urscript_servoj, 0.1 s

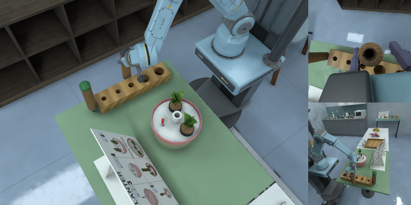R joints 15 36 23 109 119 -66 -30, 591 -119 162, 24 -67 -71, -94 -34 0, 64. Torso joints 510. Camera 882 530 1011, -30 -41 -86, -83 56 2
servoj([0.2685, 0.6325, 0.3938, 1.9058, 2.0717, -1.1575, -0.5269])
rq_move(30)
set_torso([0.510])

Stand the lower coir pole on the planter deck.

rq_move(150)
